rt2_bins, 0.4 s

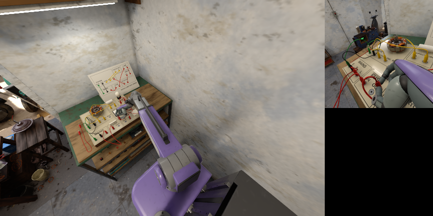R 606 40 955, -45 58 -67, 86 49 -16, 0, tips 17 38 104, 19 59 104, 7 33 70, -8 29 64, -17 31 56. Base. Head -42 50. Camera 14 119 1673, 48 -43 -76, -67 -74 0

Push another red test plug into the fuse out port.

0 118 151 120 127 129 128 254 128 128 128 128 128 128 128 128 128 128 128 128 128 128 128 128 128 128 128 128
